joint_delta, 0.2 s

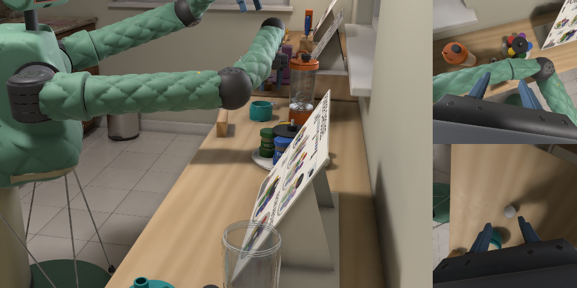R joints 92 14 -80 78 -90 101 -33, 860 85 87, -1 0 -100, 99 13 -1, 56. L joints 105 12 -62 90 -86 99 29, 712 -169 404, 25 -33 -91, -80 -61 0, 61. Torso joints 495. Camera 307 -1674 575, 18 91 -36, 98 -20 0

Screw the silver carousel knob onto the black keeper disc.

R494488494477488487489500
